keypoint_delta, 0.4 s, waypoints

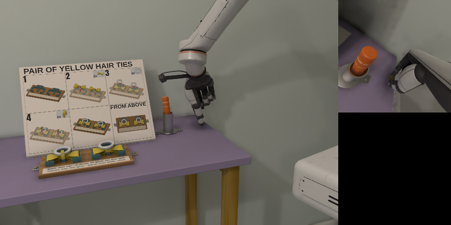R 104 366 1124, 22 97 0, -2 0 100, 5, tips 21 45 177, 23 81 179, 9 62 105, -14 57 94, -30 55 84. Base. Camera 393, -1 29 96, 100 3 0

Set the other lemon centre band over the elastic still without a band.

R500493500500500505500500496t501517495i502484494m500500492r500500494l501501494 B500499500
